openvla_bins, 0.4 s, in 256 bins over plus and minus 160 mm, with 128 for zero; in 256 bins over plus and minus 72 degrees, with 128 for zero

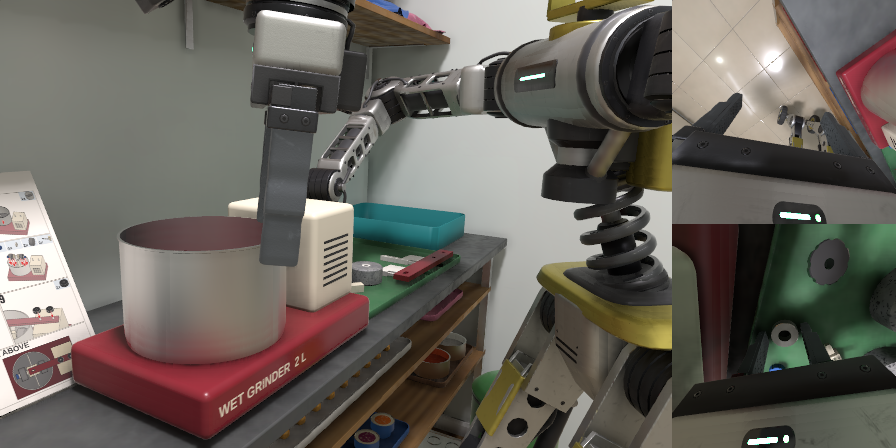R -27 134 991, -2 98 20, 0 -20 98, 46. L -40 -1 344, -12 98 18, -16 -20 97, 110. Base. Camera 348, 3 -98 -20

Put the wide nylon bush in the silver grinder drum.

128 129 128 128 128 128 13 128 128 128 128 128 128 255 128 128 128
